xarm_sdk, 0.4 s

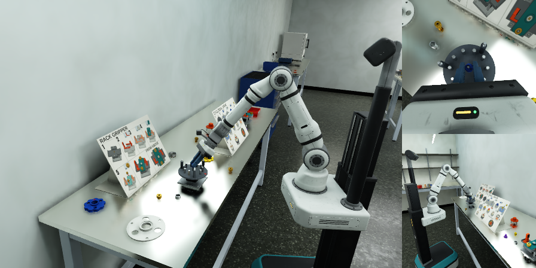R 634 -61 97, 59 20 -78, 34 -94 1, 18. Base. Camera 589 1224 763, 1 -93 -36, -100 -3 4
arm.set_servo_cartesian([634.4, -61.0, 97.5, 179.1, -38.6, 20.2])
arm.set_gripper_position(139)
base.move(0.0, 0.0, 0.0)

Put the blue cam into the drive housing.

arm.set_servo_cartesian([634.3, -60.8, 79.1, 179.1, -38.5, 20.2])
arm.set_gripper_position(2)
